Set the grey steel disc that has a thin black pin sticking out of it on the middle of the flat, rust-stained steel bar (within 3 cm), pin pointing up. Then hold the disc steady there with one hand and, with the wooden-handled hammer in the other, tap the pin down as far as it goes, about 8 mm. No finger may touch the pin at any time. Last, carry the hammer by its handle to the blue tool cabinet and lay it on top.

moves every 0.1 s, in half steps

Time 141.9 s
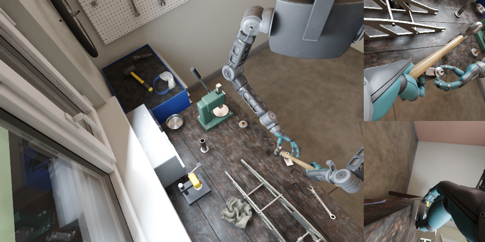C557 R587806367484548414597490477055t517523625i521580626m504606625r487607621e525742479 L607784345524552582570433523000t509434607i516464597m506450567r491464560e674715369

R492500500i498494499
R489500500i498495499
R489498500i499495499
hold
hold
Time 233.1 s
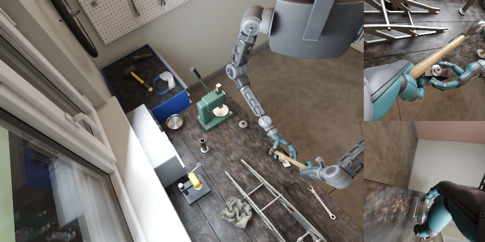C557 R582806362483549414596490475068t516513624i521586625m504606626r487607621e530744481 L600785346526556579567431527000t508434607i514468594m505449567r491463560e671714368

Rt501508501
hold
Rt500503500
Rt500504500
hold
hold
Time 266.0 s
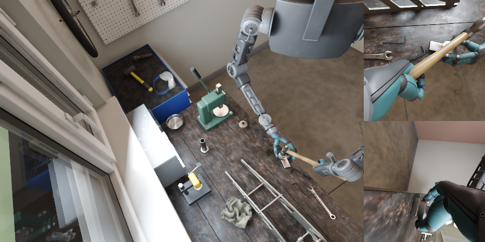C557 R581806365482549414596491475055t517523625i521579626m504606626r487607621e531744484 L621804353528559575556426537000t507434607i513469593m505448567r492460563e686716373

L473322482520522542500r498503495
L438174472526534588500r497502495
L426186492520528599500r497500494e554448486
L482418501507508530500r498499493e514484494
L545678500494486446500r500499493e463526500
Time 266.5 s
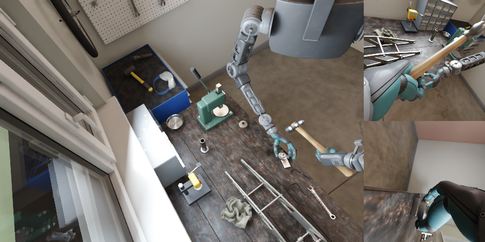C557 R582806365483549414596490475055t517523625i521579626m504606626r487607621e531744484 L611756351515560578588456518000t507434607i513469593m505448567r488464560e696706370

L572830518479466411500r503498494e438566517
L555804530466466427500
L516572510489492483500r502496500
L475346480518520532500r502495501
L450318468520522537500r501495502
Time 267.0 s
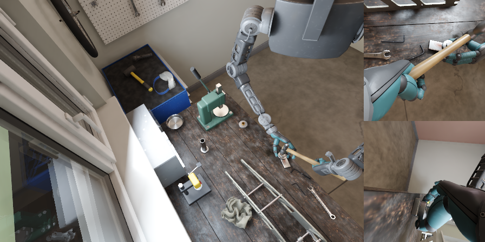C557 R581806365482549414596491475055t517523625i521579626m504606626r487607621e531744484 L620792352527558577563429531000t508434607i514469593m505449567r491463561e689714372

L429422483r500496500
L405508499501498504500r498498496e424510480
L391522496497494500500r497500494
L422512490
Lr500501496
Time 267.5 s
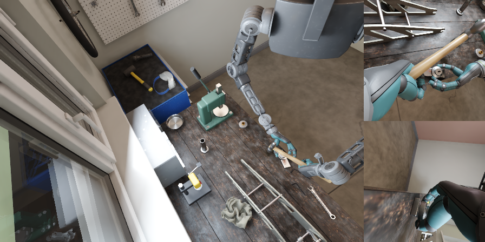C557 R581806365482549414596491475055t517523625i521579626m504606626r487607621e532744485 L598785350525558578568432528000t507434607i513469593m505449567r490462561e673714368

Lr500501494
L501496499r501499494
R500500497 Lr501499493
R501500490
R503498483
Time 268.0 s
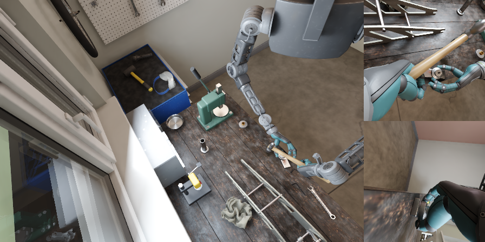C557 R582806364482549414596491475055t517523625i521579626m504606626r487607621e531744484 L598785350526558577568432528000t507434607i513469593m505449567r491463560e673714368

R506498477
R506500477
R504500484
hold
R500500500
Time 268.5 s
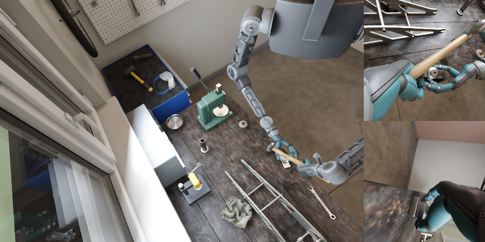C557 R583806361482549414596491475055t518523625i521579626m504606626r487607621e532744480 L598785350525558577568432528000t507434607i513469593m505449567r491463560e673714368

hold
Rt499490500i500507500
Rt498485499i500513500
Ri500514500
Ri500507499
Rt500501500i500498499
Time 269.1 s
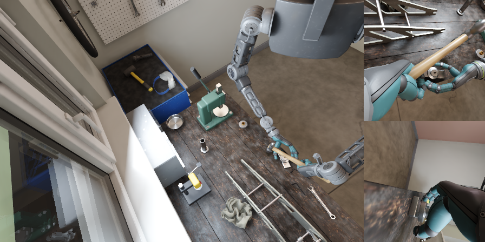C557 R583806361482549414596491475075t516508624i521592626m504606626r487607621e532744480 L598785350525558577568432528000t507434607i513469593m505449567r491463560e673714368

Rt501505501i500495500
Ri500496500
Rt501504500
Rt500502500
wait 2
R500498500
R501496501 L501498499
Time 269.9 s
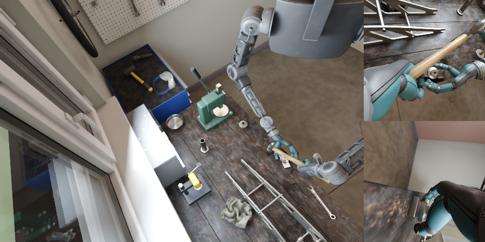C557 R583806361482549414596490475067t516514625i521587625m504606626r487607621e532744480 L598785350525558577568432528000t507434607i513469593m505449567r491463560e673714368

R500494503 L507500499
R500490506 L520502497500498503500
R501486507 L540504497499498499500
R503484508 L558506496497498497500
R504484513 L572508493496498496500
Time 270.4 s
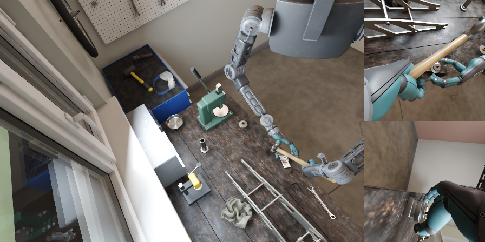C557 R583803362482549414596491475067t516514625i521587625m504606626r487607621e527743480 L606786349526558577566431530000t507434607i513469593m505449567r491463560e679713369

R506482517 L575510493496498496500
R506482520 L565512494497498494500
R506482520 L551514497
R506486520 L531518497500500500500
R507488521 L514520497
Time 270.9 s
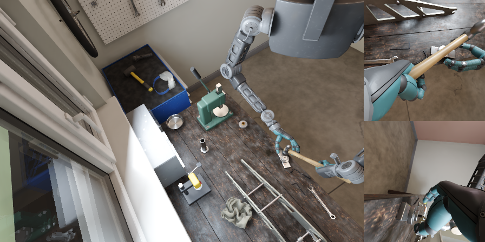C557 R585799367483549414596490475067t516514625i521587625m504606626r487607621e522741483 L621790348529559576561428533000t507434607i513469593m505449567r491463560e688712371

R506490517 L503522500500500503500
R504492513 L500520500
R503496508 L500516500
R503496506 L499508499
L499502499
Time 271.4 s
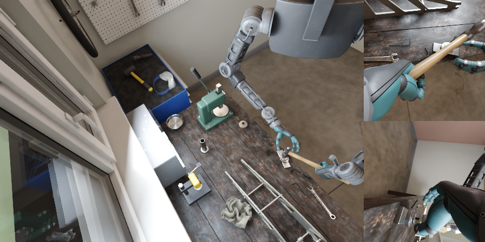C557 R586797371482549414596490475067t516514625i521587625m504606626r487607621e521741485 L621795348529559575561428533000t507434607i513469593m505449567r491463560e686714371

R500498500
hold
L499498499
L499496499
L499488499
R500502497 L497478497
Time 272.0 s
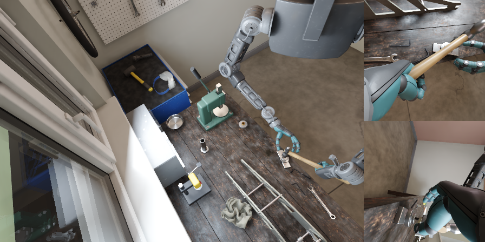C557 R586797371483549414596490475067t516514625i521587625m504606626r487607621e520741485 L621794348529559575561428534000t507434607i513469593m505449567r491463560e687714371

R499506493 L489468497500500506500
R496510484 L475462494501500507500
R493520473 L452466492501500510500
R490528465 L432474489501502510500e456496482
R491530466 L424482489501502510500e445500482
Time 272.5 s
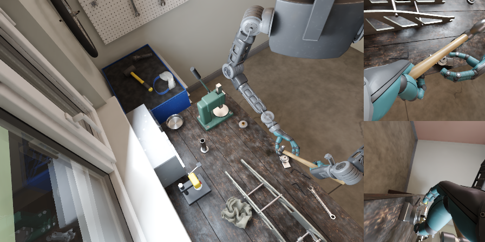C557 R584802365483548414596490475067t516514625i521587625m504606626r487607621e525742483 L610787346527560575563430533000t507434607i513469593m505449567r491463560e683712369

R493528473 L426486489501502510500
R494520483 L443492492501500510500
R497514492 L462494493
L482498496501500507500
hold
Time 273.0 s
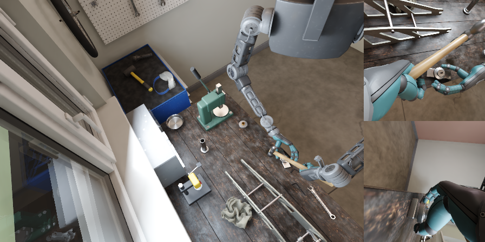C557 R583806362483548414596490475067t516514625i521587625m504606626r487607621e531744481 L599786345525561575566432532000t507434607i513469593m505449567r491463560e672713367

L500498500
hold
hold
hold
Rt501509500i500494500
hold
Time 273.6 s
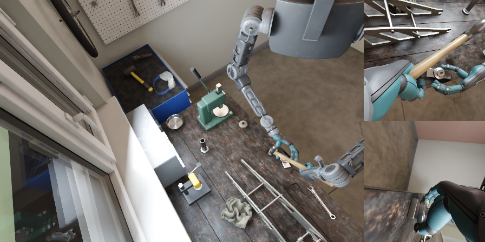C557 R583806362482549414596490475062t517518625i521584625m504606626r487607621e531744481 L599786345525561575566432532000t507434607i513469593m505449567r491463560e672713367

hold
Ri500498500
Rt501504500
Rt501505499i500498500
Ri500497500
Ri500496500
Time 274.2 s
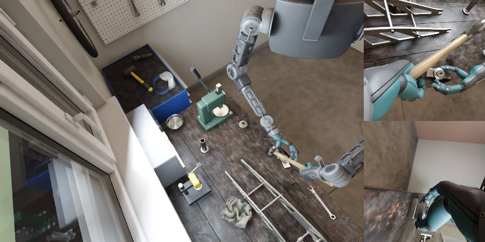C557 R583806362482549414596491475055t518523624i521581625m504606626r487607621e531744481 L599786345525561575566432532000t507434607i513469593m505449567r491463560e672713367

Ri499495500
Ri499494500
Ri499494499
Ri500494499
Rt500501500i500505500
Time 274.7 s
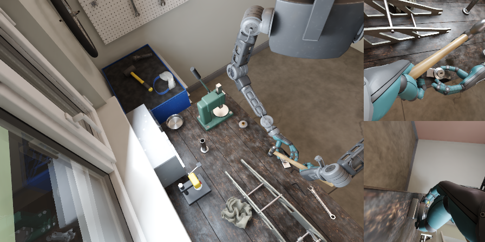C557 R583806362482549414596491475055t518523624i521580625m504606626r487607621e531744481 L600786345525561575566432532000t507434607i513469593m505449567r491463560e672713367

Rt500501500i500509500
Ri500510500
Ri500504500
Ri500498500
Ri500495500
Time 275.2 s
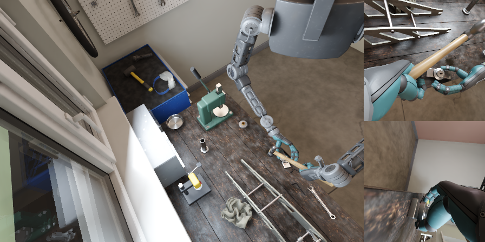C557 R583806362482549414596491475059t518523624i521587625m504606626r487607621e531744481 L599786345525561575566432532000t507434607i513469593m505449567r491463560e672713367

hold
hold
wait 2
L579478503504504507500
L640438507509512517500
L591330503514522554500e632454512
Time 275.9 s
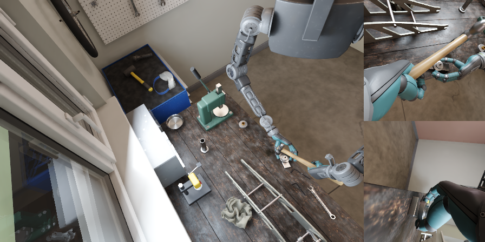C557 R583806362483549414596491475057t518523624i521585625m504606626r487607621e531744481 L613781346526560576569434528000t507434607i513469593m505449567r491464560e686711369

L480262500519524581500e568454497
Rt501501500 L477424494506506528500
L551678503490482448500
L583830527476462411500r499498498
L559802534466462427500r498497499e442570530
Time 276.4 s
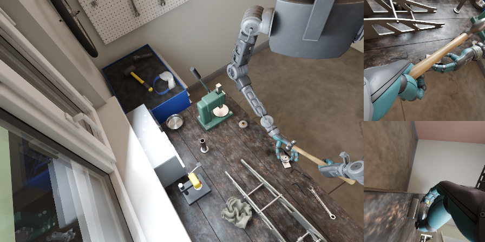C557 R583806362482549414596490475058t517522625i521585625m504606626r487607621e531744481 L621789347527560575565431532000t507434607i513469593m505448567r491464560e689712371

L513570507487492484500e490512504
L472324477520524542500e537452477
Ri500501500 L432178466530538586500r500498495e555430470
L419188485526534596500r501499494
L480418500507510530500
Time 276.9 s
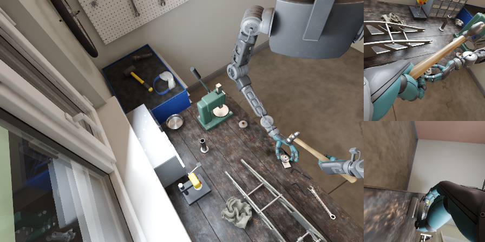C557 R583806361483548414596490475058t518522625i521585625m504606626r487607621e532744481 L612757345516561577587454518000t508434607i514469593m505449567r489462561e694706368

L552676504490482448500
L581828524474462410500r501499497e455562523
L561804532464462425500i496503491r501498496
L514572508487492484500
L475348480518520535500r500499494
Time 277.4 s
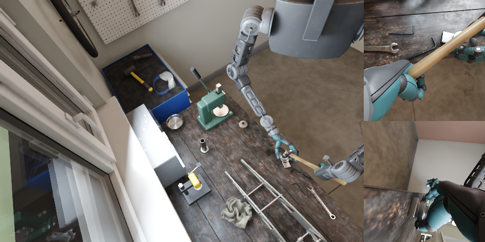C557 R583806362482549414596491475058t518522625i521585625m504606626r487607621e531744481 L623804350529562573555427540000t507434607i513469593m505448567r491463561e687716373

L449320466518522538500r499499493
L429424480i495504490r499499494
L407512497501498501500r499498498e421510480
L393526497499494499500r499497498
L424514492497494500500r499497498
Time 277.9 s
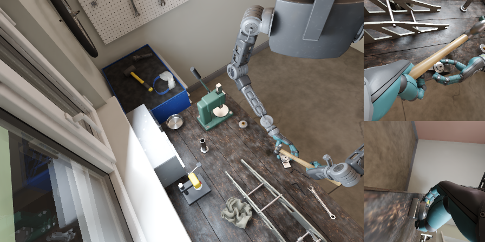C557 R583806362482549414596491475058t518522625i521585625m504606626r487607621e532744481 L604785345526560575567433531000t507434607i513469593m505449567r490463561e676712367

hold
L501500499r500498496
Lr500498495
R499498499
R500488497
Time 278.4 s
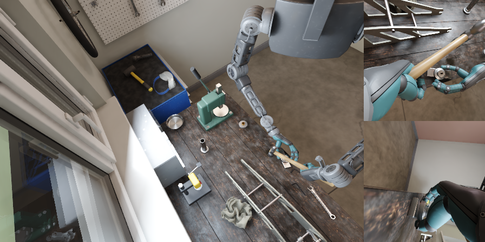C557 R583806362482549414596491475059t518522625i521586625m504606626r487607621e532744481 L600786344525561575566432532000t507434607i513469593m505449567r490463560e673713367

R500478497
R497472500
R499476507
R500484506
hold
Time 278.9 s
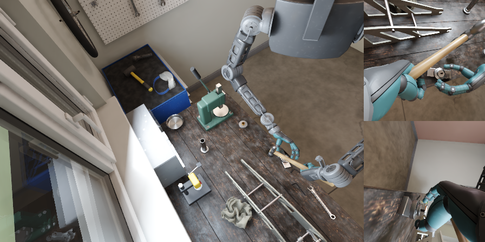C557 R583801363482549414596491475059t518522625i521586625m504606626r487607621e523742479 L600786344525561575566432532000t507434607i513469593m505449567r490463560e673713367

hold
hold
Rt499495500i500501500
hold
hold
hold
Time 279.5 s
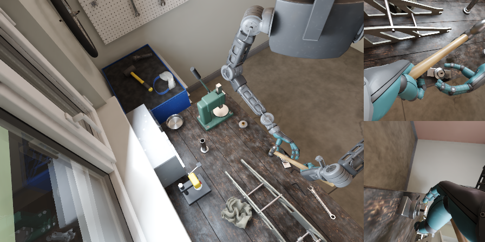C557 R583800363483549414596490475064t517517625i521587625m504606626r487607621e523742479 L600786344525561575566432532000t507434607i513469593m505449567r490463560e673713367

hold
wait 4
R507512499
R511522497
R511528500
R504524501
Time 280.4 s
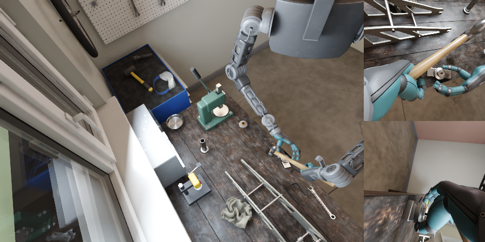C557 R585805362483549414596490475064t517517625i521587625m504606626r487607621e529743480 L600786344525561575566432532000t507434607i513469593m505449567r490463560e673713367

R501516501
hold
hold
hold
Rt501500500 L579480505504504507500
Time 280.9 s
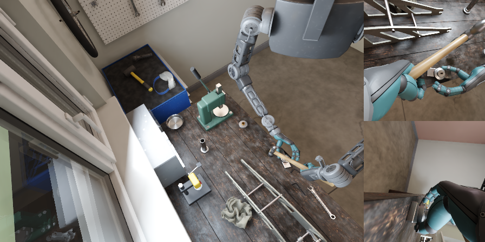C557 R585806362482549414596491475064t516517625i521587625m504606626r487607621e533744481 L601786345525561575567433532000t508434607i513469593m505449567r490463560e673713367

L639442508509512517500
L591334505514520554500r500499497e633454511
L482264501519524581500r500498496
L479424496506508528500
L551676503490482448500
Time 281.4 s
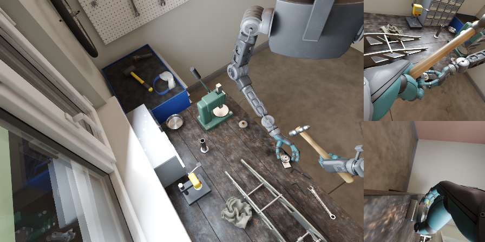C557 R585806361482548414596490475065t517516625i521587625m504606626r487607621e532744481 L615763345519562576584449521000t507434607i513469593m505448567r490463561e695705369

L582830525476460411500r500499495e452562523
L561804532466462427500r500499494
L514570506487492484500
L472324480518522541500r500498498
L432176466528538585500e559428469
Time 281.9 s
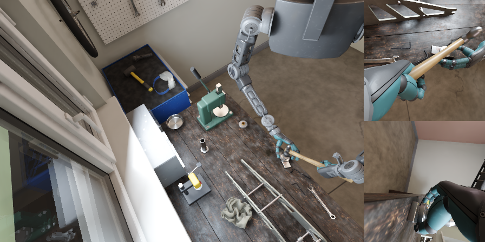C557 R585806362483549414596490475065t517516625i521587625m504606626r487607621e533744481 L620782347525561575569434530000t508434607i514469593m505449568r490464560e690712371

L421188483526536596500r499496500e538444476
L482418499509510528500
L554676506490482448500r499497497
L578828524474462412500r500499495
L559804534466462427500e441570528
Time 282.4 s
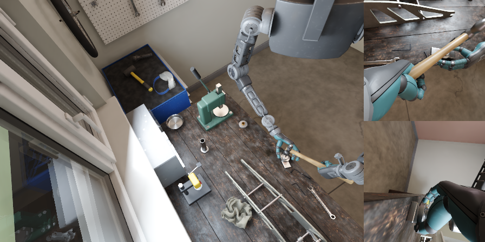C557 R585806362482549414596491475065t517516625i521587625m504606626r487607621e532744481 L623798348528561574559428537000t507434607i513469593m505448567r490463561e690712371

L513572510489492483500r501500495
L477346477517520534500r501499493
L450320465518522538500r501499493
L431424482r501498494
Rt500501500 L405510499503498503500r500498495
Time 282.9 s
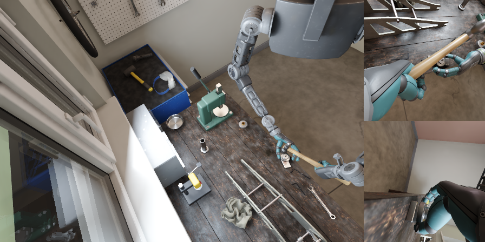C557 R585806362482549414596491475065t517516625i521587625m504606626r487607621e533744481 L613783345526560576568433529000t507434607i513469593m505449567r491464560e687711369

L393522497497494500500
L424512492
L470504496
L501500499500498503500
hold
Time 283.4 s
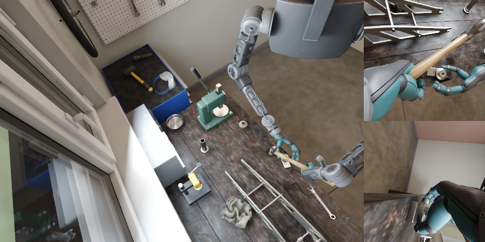C557 R585806362482549414596490475065t517516625i521587625m504606626r487607621e533744481 L601786345525561575566432533000t507434607i513469593m505449567r491464560e673713367

hold
R499488499
R499476501
R494470506
R496476513e456488496
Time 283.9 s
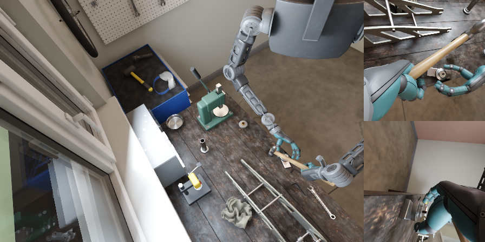C557 R585802363482549414596491475065t517516625i521587625m504606626r487607621e526743480 L601786345525561575566432533000t507434607i513469593m505449567r491464560e674713367

R499486510e473492499
R500494503e490498499
hold
hold
R510488533
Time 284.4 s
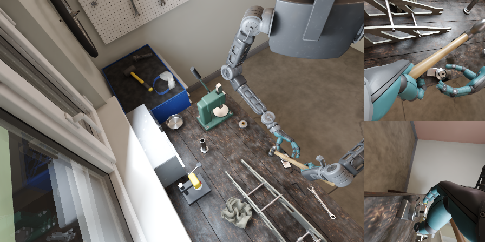C557 R585800364482549414596490475065t517516625i521587625m504606626r487607621e523742480 L601786345525561575566432533000t507434607i513469593m505449567r491464560e674713367

R520478559
R517484551
R506492517
hold
hold
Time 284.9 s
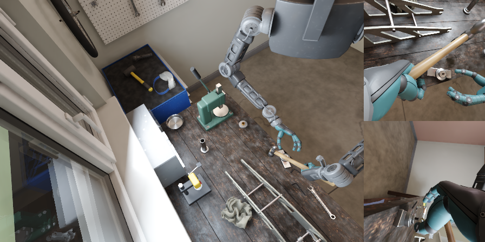C557 R587797373482549414596490475065t517516625i521587625m504606626r487607621e520741485 L601786345525561575566432533000t507434607i513469593m505449567r491464560e674713367

L578480510504506507500e575484507
Re499498496 L637442521509512517500
L589334515514520554500r499497498
L482266507519524581500r499497499
L476426496506508528500
